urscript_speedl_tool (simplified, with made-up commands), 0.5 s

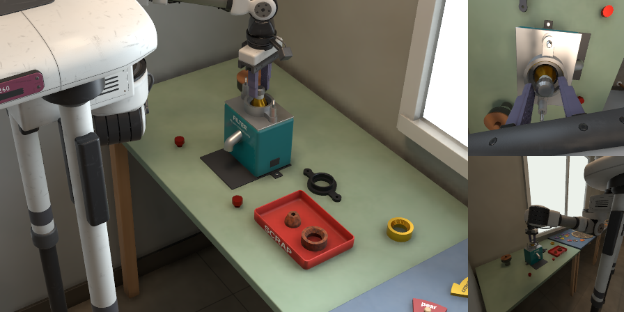R 76 1002 1579, 0 100 0, -62 0 -78, 36. Base. Camera 1212, 1 61 79, 100 -2 0

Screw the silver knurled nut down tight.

speedl(in_tool([0.000, 0.000, 0.000, 0.00, 0.00, -0.15]), a=5)
rq_move(255)
set_base([0.000, 0.000, 0.000])
